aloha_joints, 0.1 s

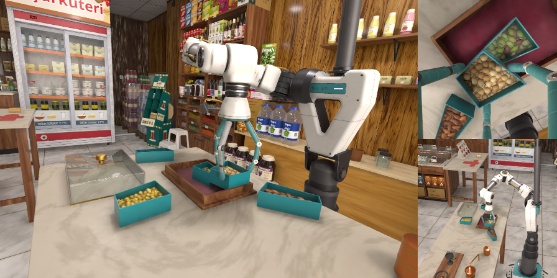R joints 116 32 -107 110 -76 79 43, 443 -35 59, -1 0 -100, -86 -51 1, 86, tips 0 -51 199, 42 23 200, -44 24 199. Torso joints 271. Base. Camera 801 405 277, -52 -82 -23, -85 53 6
[2.017, 0.551, -1.870, 1.913, -1.330, 1.376, 0.756, 0.49, 0.000, -0.051, 0.199, 0.042, 0.023, 0.200, -0.044, 0.024, 0.199, 0.271, 0.000, 0.000, 0.000]

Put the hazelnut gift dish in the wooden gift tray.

[2.001, 0.548, -1.879, 1.916, -1.349, 1.362, 0.764, 0.41, 0.000, -0.037, 0.198, 0.028, 0.015, 0.198, -0.027, 0.011, 0.196, 0.272, 0.000, 0.000, 0.000]
